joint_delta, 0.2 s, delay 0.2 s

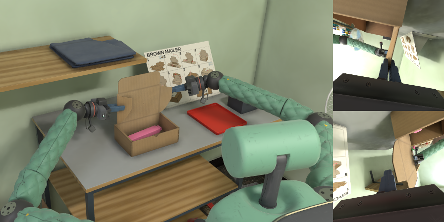R joints 88 43 -82 76 -32 43 -65, 1006 -151 174, 31 91 -26, -95 32 0, 0. L joints 70 41 -58 84 136 -50 117, 938 112 159, 16 -97 -15, 99 16 3, 6. Torso joints 455. Base. Camera -507 529 972, 80 -35 -48, -37 -93 5

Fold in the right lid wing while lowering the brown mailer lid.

R484497514519526550452544 L496501498500497501496494 T508 B500500501
